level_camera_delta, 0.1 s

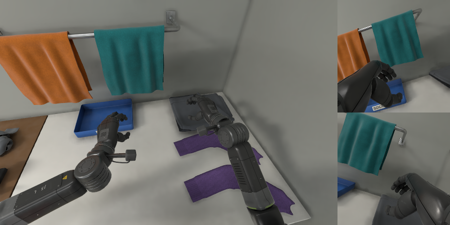R 90 467 474, -47 70 53, -5 -63 78, 44, tips 16 17 125, 21 76 126, 4 76 125, -12 76 122, -27 79 109. L -166 466 381, 22 70 68, 27 63 -73, 44, tips 15 -17 124, 21 -76 125, 4 -76 125, -13 -76 121, -27 -78 109. Base. Head -6 45. Camera 1447, 0 71 70, 100 0 0

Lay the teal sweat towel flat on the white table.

R496497496500500500499t500500500m499501500r500500500l500500500 L497499496500500500501t500500500i500499500m500499500r500500500 B479514546
